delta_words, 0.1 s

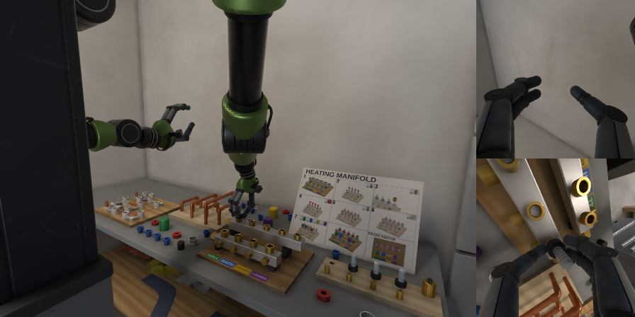R 9 366 900, -25 95 -20, -76 -32 -56, 25, tips 0 -22 145, 12 20 147, -12 20 147. L -169 2 836, 51 -47 73, 27 88 38, 44, tips 0 31 145, 12 -30 147, -12 -30 147. Base. Camera 481, 0 17 99, 100 0 0

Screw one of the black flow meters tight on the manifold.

R left 1 away 3 tipaway 1 ccw 38 close 1t500502499i500498499m500498499 L right 0 tipaway 0 open 1t500500500i500500500m500500500 B500500500
